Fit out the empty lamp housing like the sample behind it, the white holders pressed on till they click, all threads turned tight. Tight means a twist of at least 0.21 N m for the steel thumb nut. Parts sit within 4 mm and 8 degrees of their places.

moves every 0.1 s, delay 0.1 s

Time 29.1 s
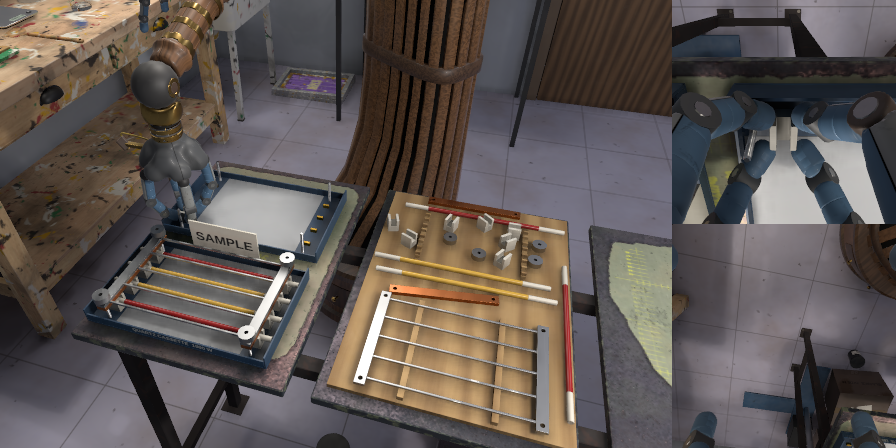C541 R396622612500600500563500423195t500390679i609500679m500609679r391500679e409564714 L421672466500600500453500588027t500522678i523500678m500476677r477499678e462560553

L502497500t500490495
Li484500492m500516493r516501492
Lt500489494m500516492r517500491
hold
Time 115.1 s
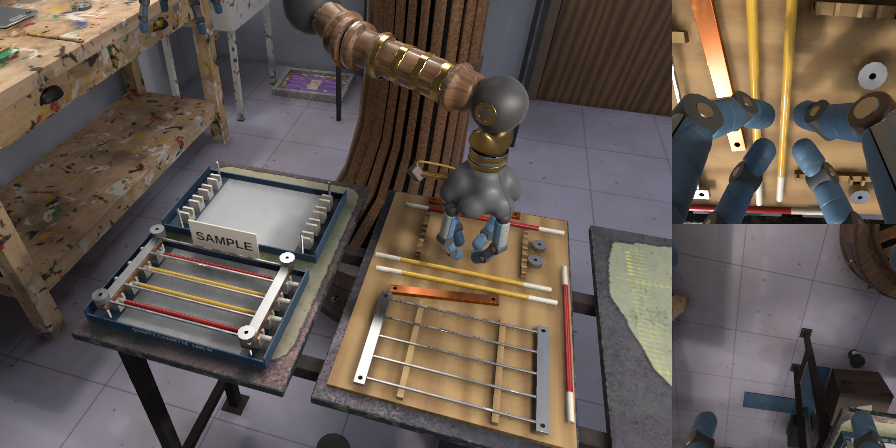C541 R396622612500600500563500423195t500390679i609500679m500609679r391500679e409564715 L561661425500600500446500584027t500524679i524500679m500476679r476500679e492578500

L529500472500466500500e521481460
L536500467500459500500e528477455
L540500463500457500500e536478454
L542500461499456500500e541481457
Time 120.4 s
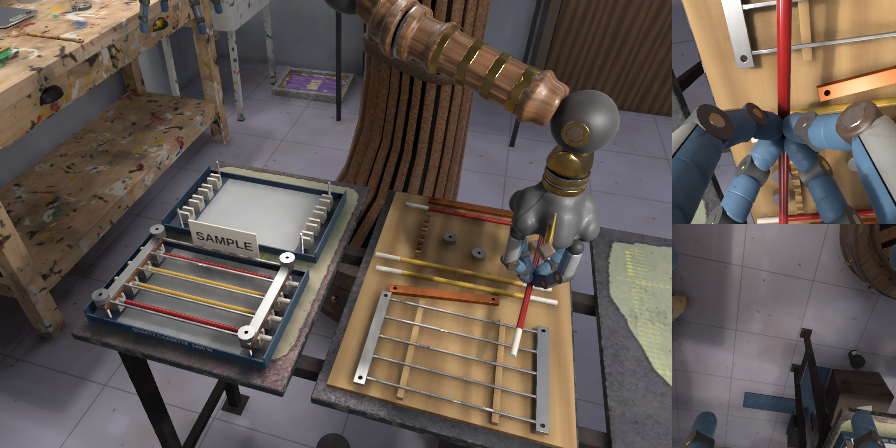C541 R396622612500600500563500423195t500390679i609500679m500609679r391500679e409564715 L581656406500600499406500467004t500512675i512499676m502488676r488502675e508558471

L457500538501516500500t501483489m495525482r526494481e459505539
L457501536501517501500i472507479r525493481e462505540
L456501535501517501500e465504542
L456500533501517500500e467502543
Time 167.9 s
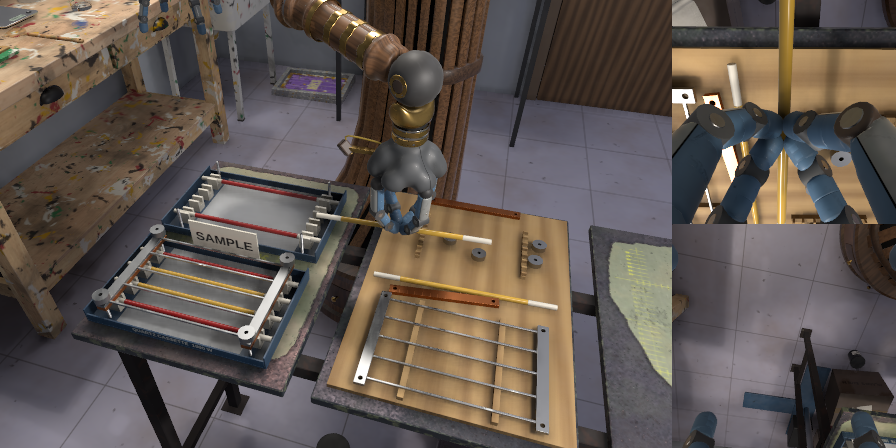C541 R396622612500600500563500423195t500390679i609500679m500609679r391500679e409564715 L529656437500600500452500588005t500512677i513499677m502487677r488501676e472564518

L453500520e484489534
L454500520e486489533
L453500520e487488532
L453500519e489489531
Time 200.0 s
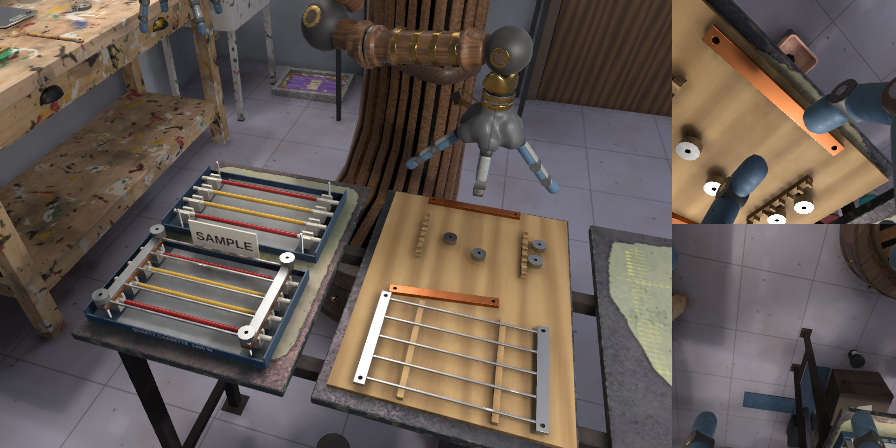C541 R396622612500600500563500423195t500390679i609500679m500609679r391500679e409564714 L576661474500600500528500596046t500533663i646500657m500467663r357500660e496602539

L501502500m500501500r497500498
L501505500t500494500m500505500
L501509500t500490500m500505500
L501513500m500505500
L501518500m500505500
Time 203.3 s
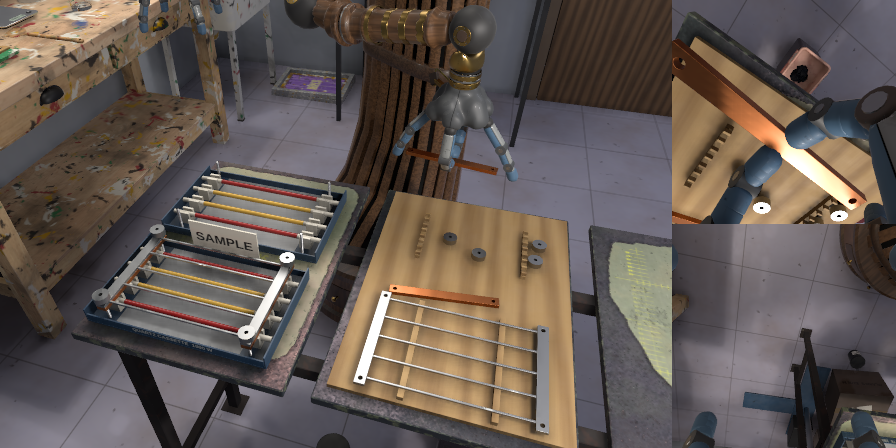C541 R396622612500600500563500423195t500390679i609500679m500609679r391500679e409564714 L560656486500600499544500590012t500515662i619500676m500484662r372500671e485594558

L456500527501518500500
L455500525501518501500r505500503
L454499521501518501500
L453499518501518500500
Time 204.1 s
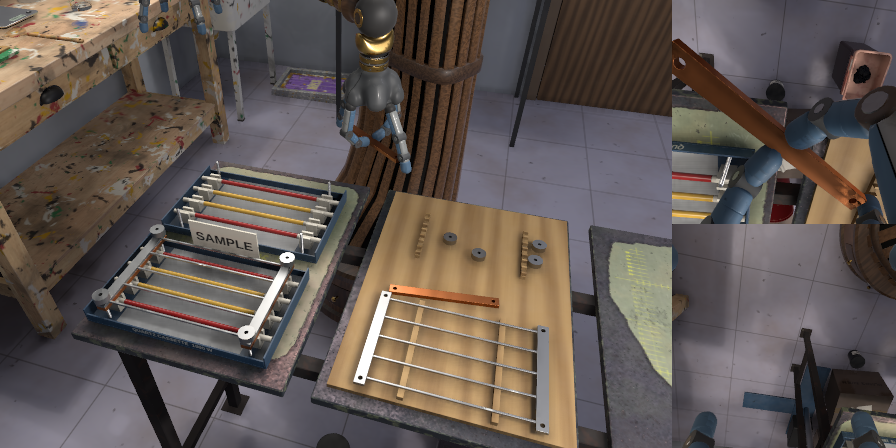C541 R396622612500600500563500423195t500390679i609500679m500609679r391500679e409564714 L518656505500600500583500556012t500515662i616500677m500484662r381500676e482577602

L447499499500518501500e501493510
L446499495500518501500
L444499491500517501500
L443499488500517501500
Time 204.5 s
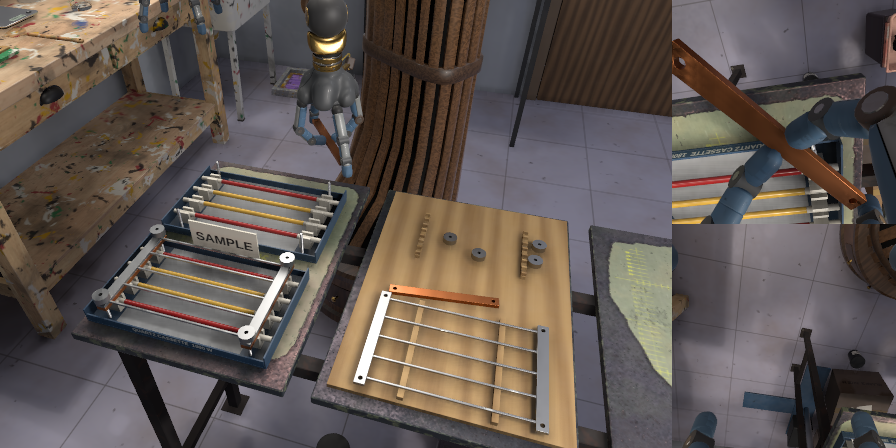C541 R396622612500600500563500423195t500390679i609500679m500609679r391500679e409564714 L494656505500600500595500530012t500515662i616500677m500484662r381500676e483574607

L443499485500518501500e493503484
L442499482500518501500e490502479
L441500478500518501500e487501473
L440502476500517502500e486500468
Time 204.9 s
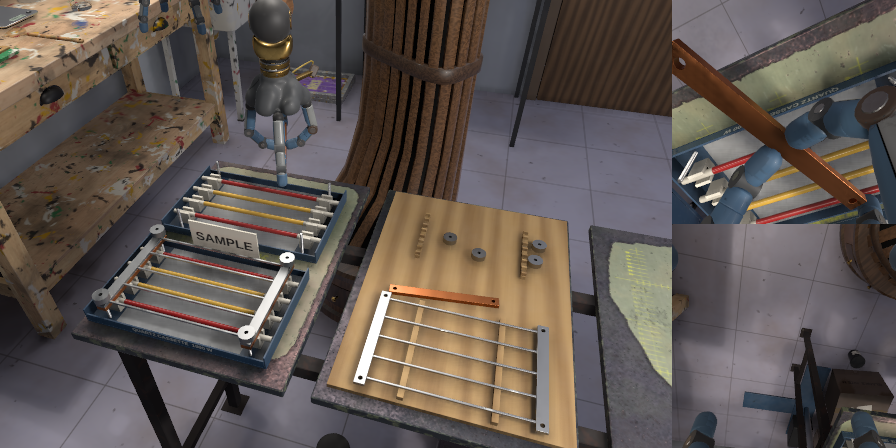C541 R396622612500600500563500423195t500390679i609500679m500609679r391500679e409564714 L468656498501600501600499504012t500515662i616500677m500484662r381500676e480576601

L439504474500514502500e484498464
L440506473499512502500e483496461
L449507475499510502500e485495463
L459506480499508502500e489496467
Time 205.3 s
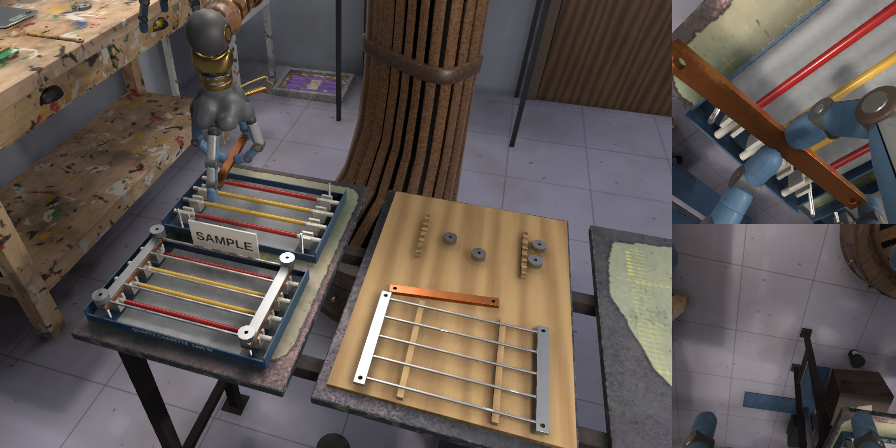C541 R396623612500600500563500423195t500390679i609500679m500609679r391500679e409564714 L438659486501600501598499479012t500515662i616500677m500484662r381500676e472574581

L472504486499505502500e493497476
L484502492500504502500e496498484
L494500496e498499492
hold
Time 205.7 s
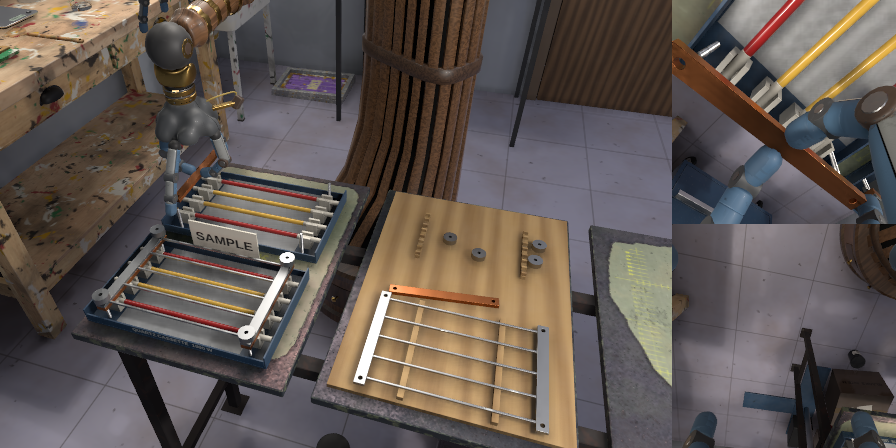C541 R396622612500600500563500423195t500390679i609500679m500609679r391500679e409564714 L427661481501600501596499471012t500515662i616500677m500484662r381500676e470573574

hold
hold
hold
hold
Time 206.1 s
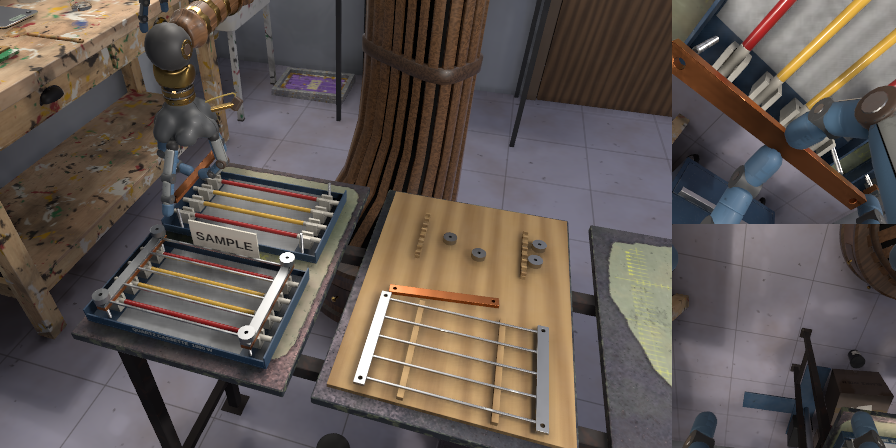C541 R396622612500600500563500423195t500390679i609500679m500609679r391500679e409564714 L427661480500600501596500471012t500515662i616500677m500484662r381500676e470573574

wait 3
L501500500
L501503501
L501507501500501500500
L501510501
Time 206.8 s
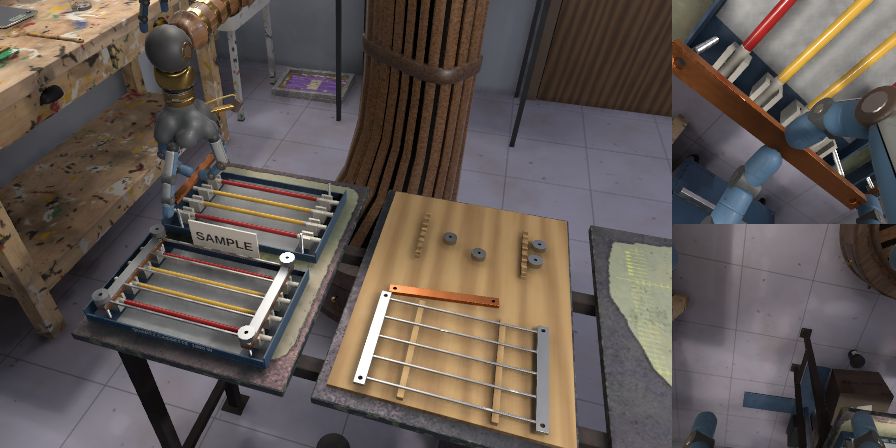C541 R396622612500600500563500423195t500390679i609500679m500609679r391500679e409564714 L426662481500600501596500471012t500515662i616500677m500484662r381500676e470574574

L502508501
L502505500
L501503500
L501502500
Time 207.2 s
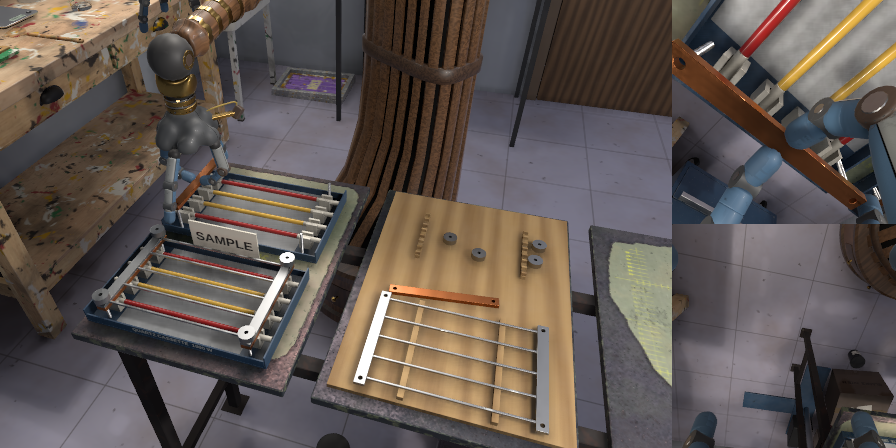C541 R396622612500600500563500423195t500390679i609500679m500609679r391500679e409564714 L426666481500600501595500470012t500515662i616500677m500484662r381500676e471576573

L501502500
L501503500
L501504500
L502506500
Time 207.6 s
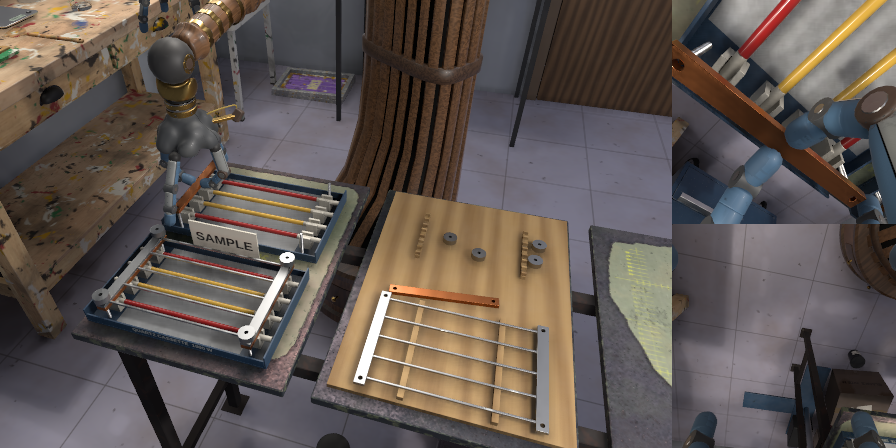C541 R396622612500600500563500423195t500390679i609500679m500609679r391500679e409564714 L426668481500600501596500470012t500515662i616500677m500484662r381500676e472576572

L502507500
L502506500e500500497
L502505500e499500497
L502504500e500501497
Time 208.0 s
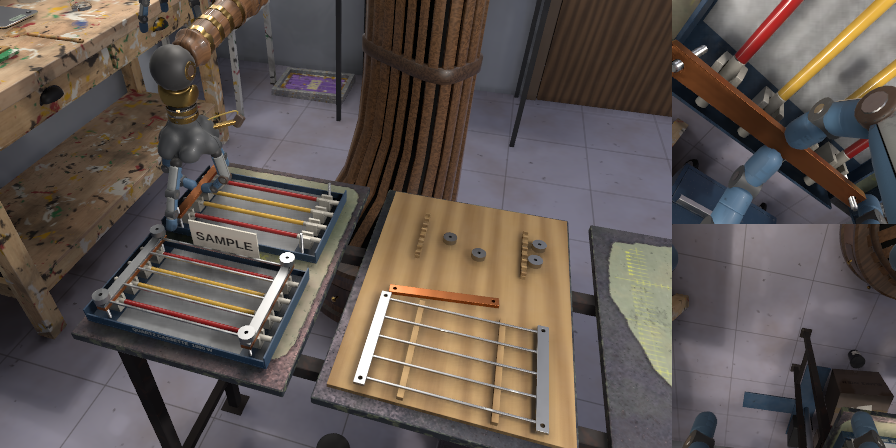C541 R396622612500600500563500423195t500390679i609500679m500609679r391500679e409564714 L426671481500600501596500470012t500515662i616500677m500484662r381500676e472577572

L502503500e500501497
L502502499
hold
L502499500
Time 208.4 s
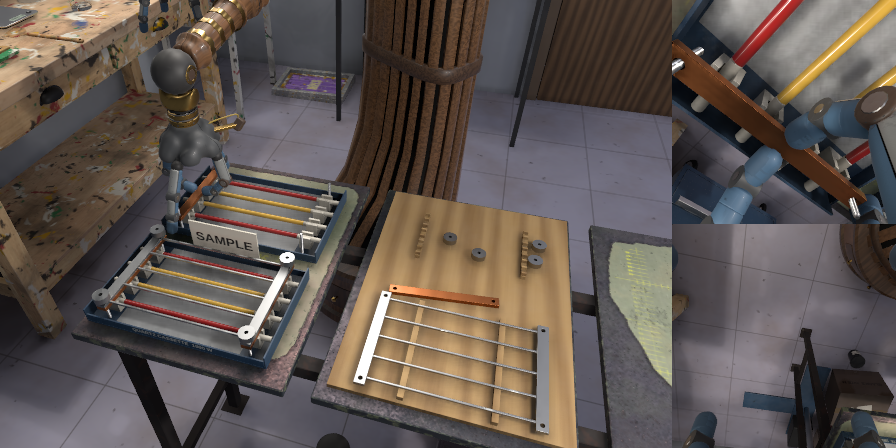C541 R396622612500600500563500423195t500390679i609500679m500609679r391500679e409564714 L426673481500600501596500470012t500515662i616500677m500484662r381500676e472578571

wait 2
L502500500t500492494m500514490
Lt500501500m500501500
Lm500499500
L502498500t500502500m500498500
L501495500t500502500
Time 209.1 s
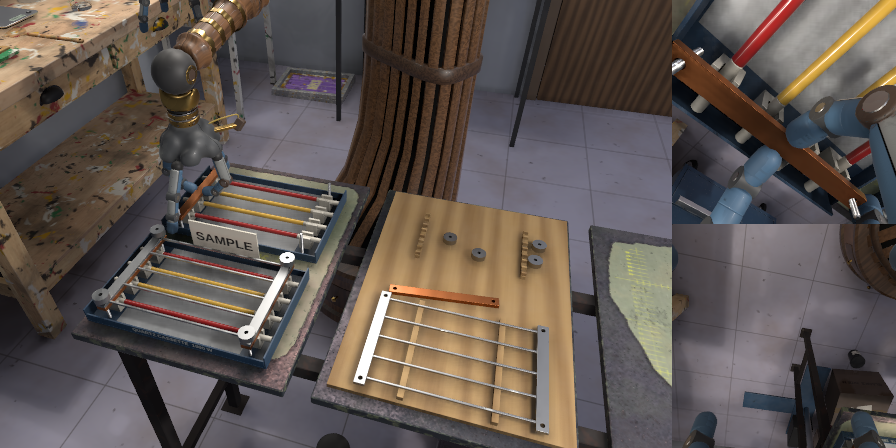C541 R396622612500600500563500423195t500390679i609500679m500609679r391500679e409564714 L426673481500600500596500470014t500516662i616500677m500482663r381500676e472578571

L501490500t500503499m500498499
L501481500t500505500i513500493m500495500r489500493
L501473500t500505501i517500491r485500491
L501471500i519500489r484500490e493487504
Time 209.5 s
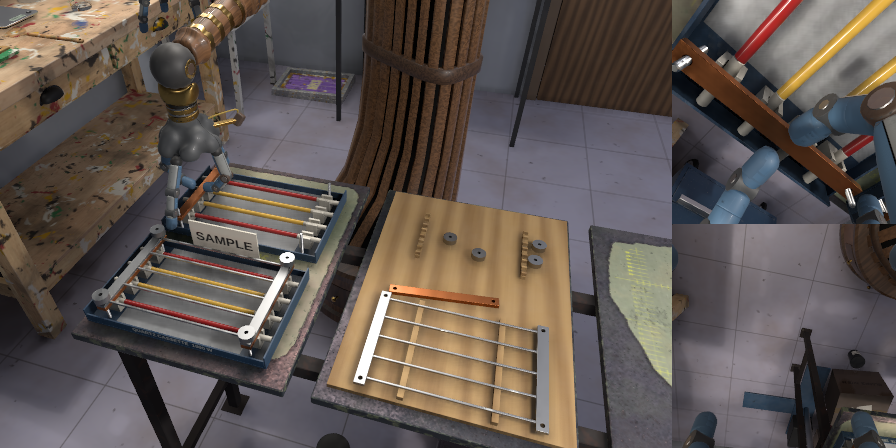C541 R396622612500600500563500423195t500390679i609500679m500609679r391500679e409564714 L427669481500600500596500470021t500520661i618500676m500480662r379500675e472577572

L501472500t500501501i515500489m500500501r484500489e493487504
L506479499500498500500i510500492r488500490e495491503
L512487498500495499500i508500493r492500493
L522493496500493499500i510500491r495500496
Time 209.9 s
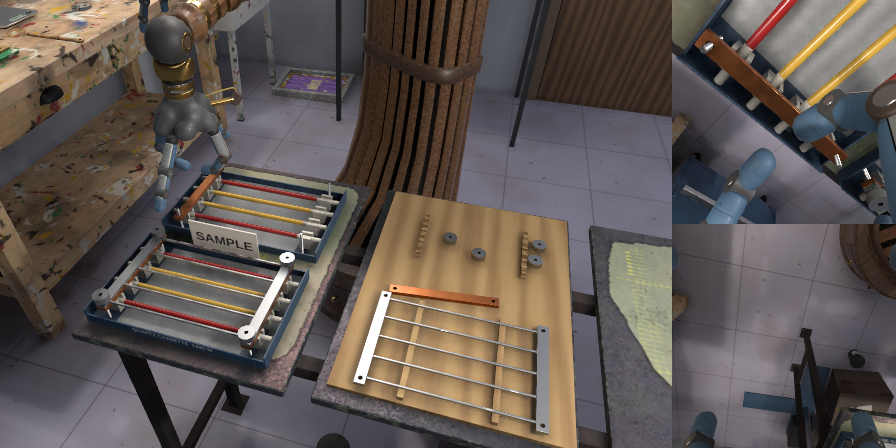C541 R396622612500600500563500423195t500390679i609500679m500609679r391500679e409564714 L427657481499600500596501471026t500523663i637500665m500477663r359500662e469572575

L532497494500492500500
L544500491500489500500i505500496
L553500489500486500500i505500496e503505501
L558499487500483500500i503500497e501503498
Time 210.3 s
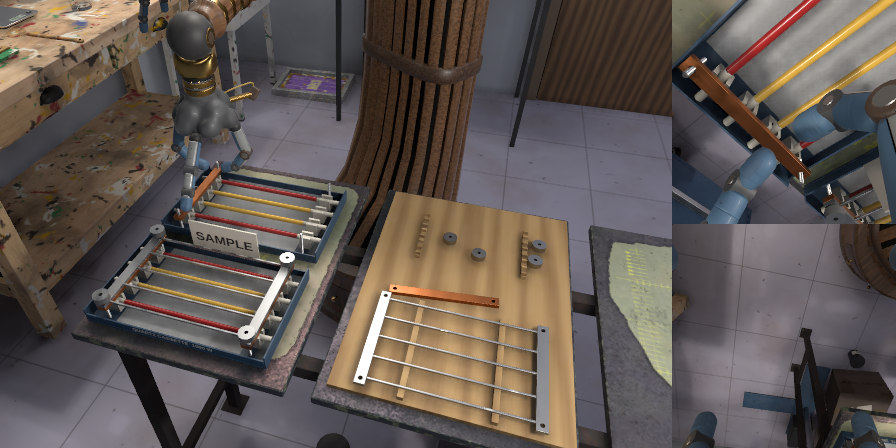C541 R396622612500600500563500423195t500390679i609500679m500609679r391500679e409564714 L440656478500600500599500484026t500523663i643500660m500477663r354500658e471574578

L560500486500481500500i501500499e501503494
L561500483501478499500i502500498e499502487
L560500480501476499500e497501481
L559500477500474499500e496500476
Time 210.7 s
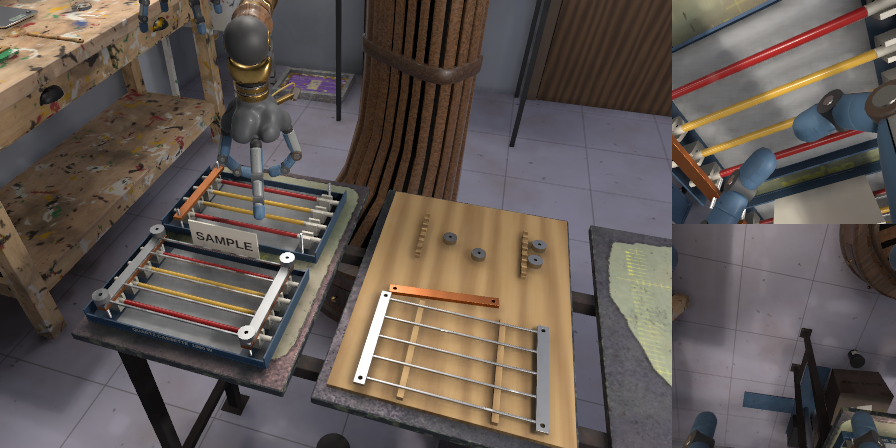C541 R396622612500600500563500423195t500390679i609500679m500609679r391500679e409564714 L466656472499600500599501513026t500523663i644500659m500477663r354500658e472575576

L558500475500474499500e496499471
L558499473500474499500e496499464
L557499470500474500500e497499458
L555499466500474500500e500499452
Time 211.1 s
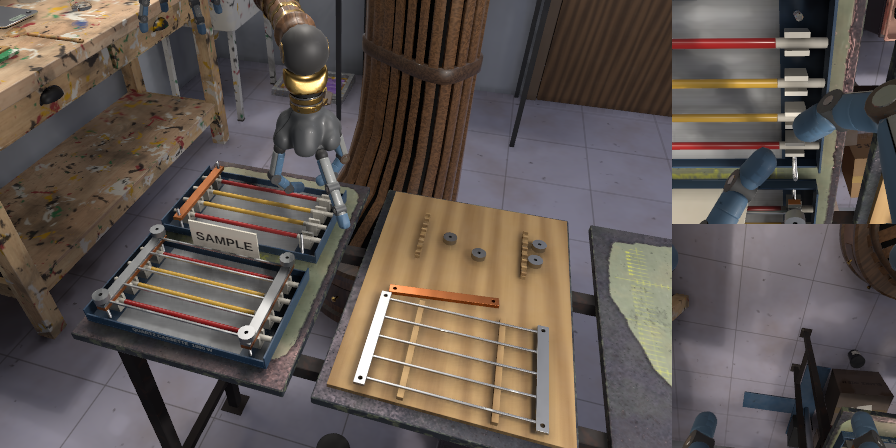C541 R396622612500600500563500423195t500390679i609500679m500609679r391500679e409564714 L491656462500600500586500551026t500523663i644500659m500477663r354500658e470575563

L554500464500475499500e503498447
L554500461500475499500e506498444
L553500458499475500500e510497441
L552501456499477500500e515497439
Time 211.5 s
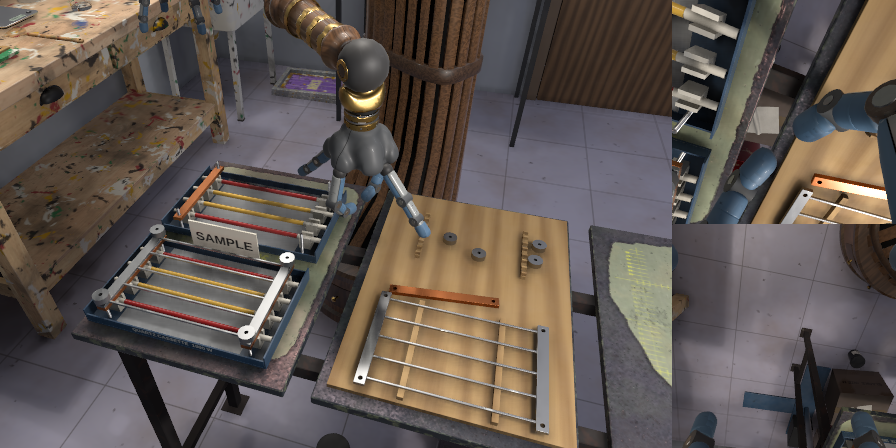C541 R396622612500600500563500423195t500390679i609500679m500609679r391500679e409564715 L515656446500600501560499580026t500523663i644500659m500477663r354500658e471574539

L552503455499480499500e520498440
L549505454499483499500e525499442
L545506456499484500500e528498447
L538507463499488500500e526498457
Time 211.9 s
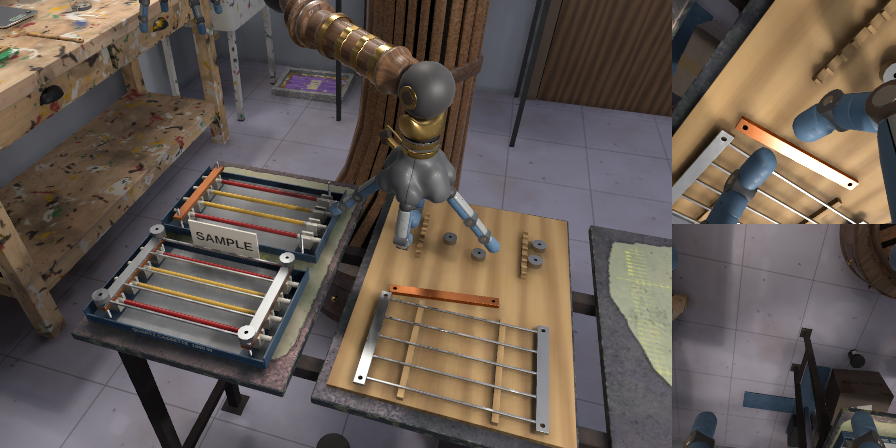C541 R396622612500600500563500423195t500390679i609500679m500609679r391500679e410564715 L537657427500600501532499595026t500523663i644500659m500477663r354500658e480573512

L530507471499492500500
L519506480499494500500
L511504488499495500500
L505501495498497499500
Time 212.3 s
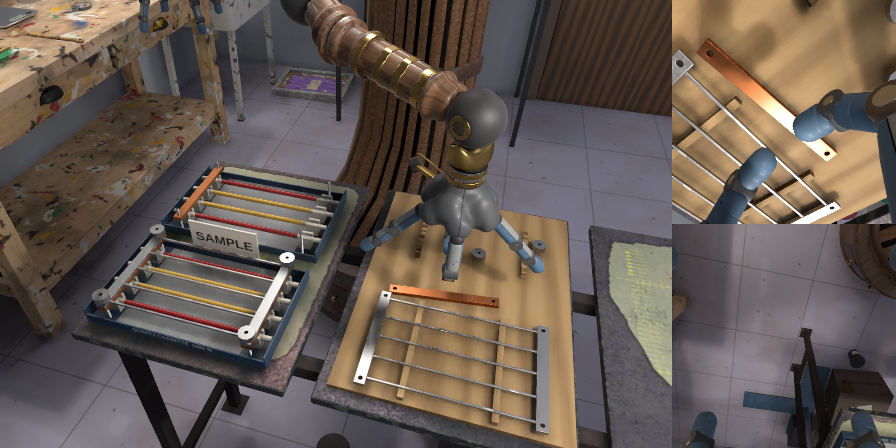C541 R396622612500600500563500423195t500390679i609500679m500609679r391500679e410564715 L551660414499600501517499599026t500523663i644500659m500477663r354500658e491572496

hold
hold
hold
hold
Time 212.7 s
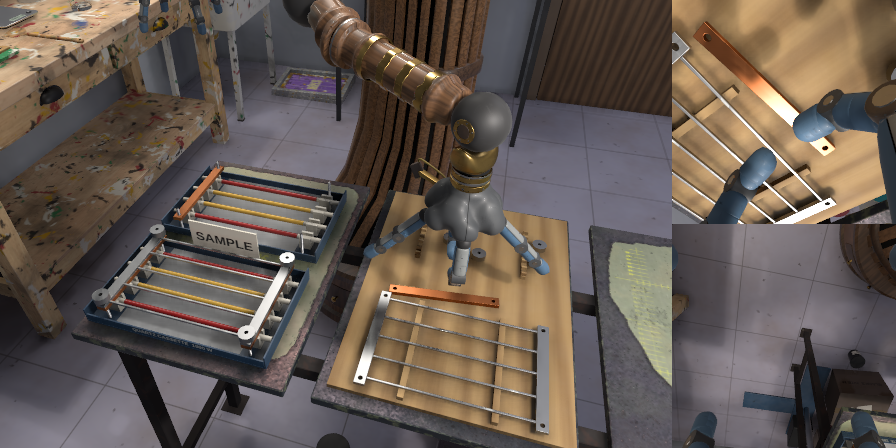C541 R396622612500600500563500423195t500390679i609500679m500609679r391500679e410564715 L552661412500600500514500599026t500523663i644500659m500477663r354500658e492573495

hold
L500500500
hold
L500500501
hold
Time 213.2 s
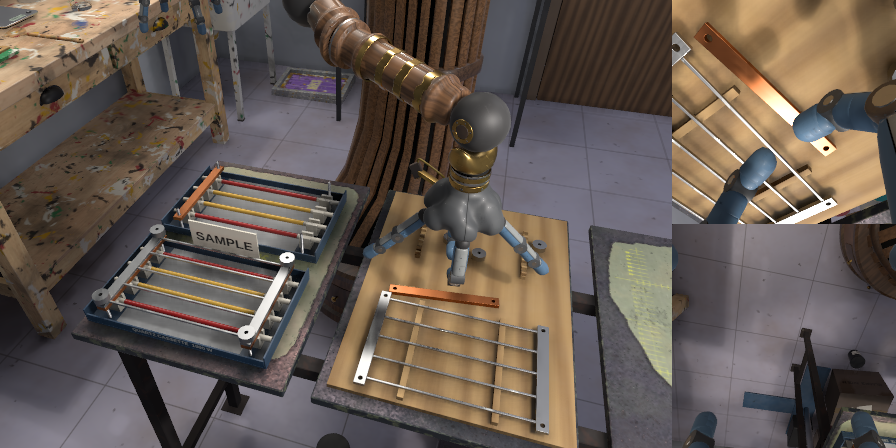C541 R396622612500600500563500423195t500390679i609500679m500609679r391500679e410564715 L552661412500600500514500599026t500523663i644500659m500477663r354500658e491573495

L501500500
hold
L501501500
L499503500501501501500
L498507500501502501500
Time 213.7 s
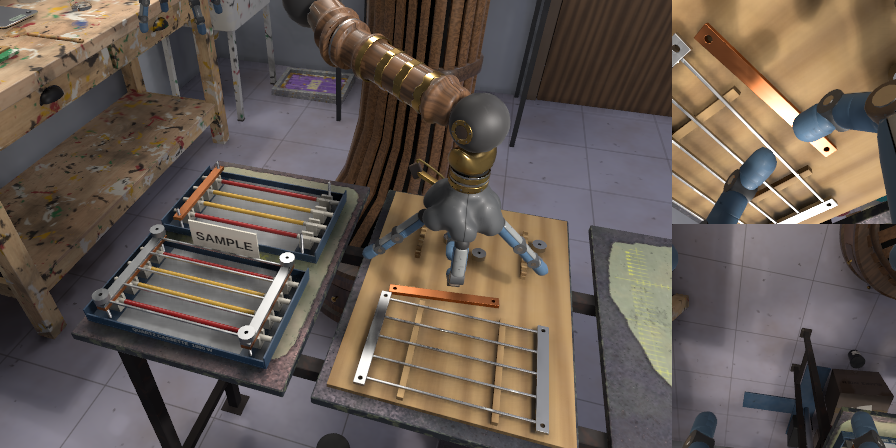C541 R396622612500600500563500423195t500390679i609500679m500609679r391500679e410564715 L551661412500600500515500599026t500523663i644500659m500477663r354500658e491573496

L499511500500502500500
L500516500
L500519500e505505500
L500522500e506505499
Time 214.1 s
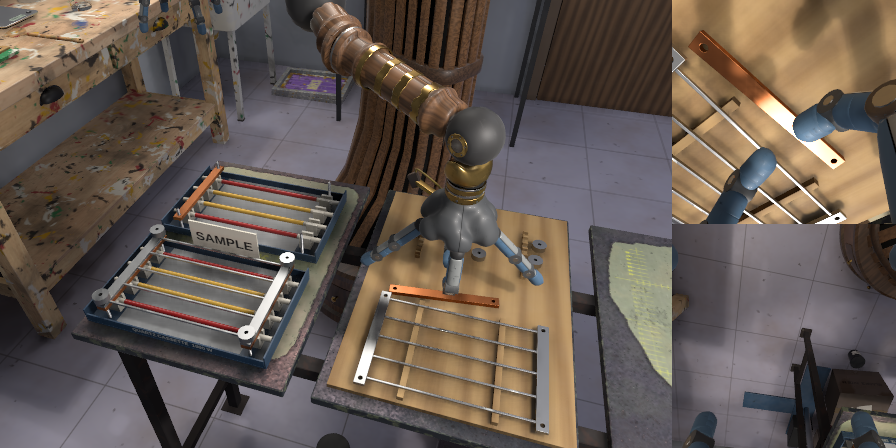C541 R396622612500600500563500423195t500390679i609500679m500609679r391500679e410564715 L551667412500600500517500599026t500523663i644500659m500477663r354500658e493575496

L501523500e507508500
L502522501e507509500
L501517500
L500512500
